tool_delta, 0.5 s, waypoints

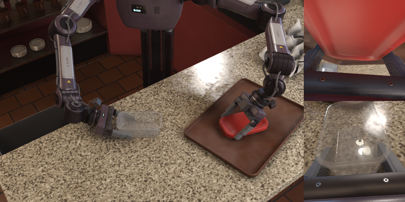R -104 1001 907, 94 34 -6, -6 0 -100, 78. L 264 996 901, -64 75 -20, 31 0 -95, 97. Camera 1023, -2 69 72, 100 2 0

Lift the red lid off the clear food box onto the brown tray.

R500500500500500500490 L500500500500500500512
